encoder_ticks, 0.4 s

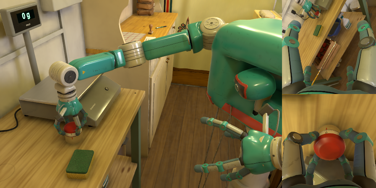R joints 63 42 -44 55 -114 95 -82, 592 -352 939, 1 0 -100, 18 -98 0, 55, tips 0 -34 122, 35 0 122, 0 35 122, -33 0 122. L joints 27 26 -7 134 -108 84 -101, 381 97 1094, 28 -84 -47, -95 -32 0, 126, tips 0 73 123, 73 0 123, 0 -73 123, -73 0 123. Torso joints 486. Camera 733 361 1473, -44 -75 -50, -86 51 0
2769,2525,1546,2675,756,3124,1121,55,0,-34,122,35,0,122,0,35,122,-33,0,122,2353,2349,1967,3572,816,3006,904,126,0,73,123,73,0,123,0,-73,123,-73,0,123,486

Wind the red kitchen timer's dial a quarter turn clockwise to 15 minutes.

2755,2503,1575,2651,721,3126,1285,40,0,-8,111,-3,0,103,0,-3,103,3,0,103,2356,2348,1965,3567,815,3006,903,126,0,73,123,73,0,123,0,-73,123,-73,0,123,486
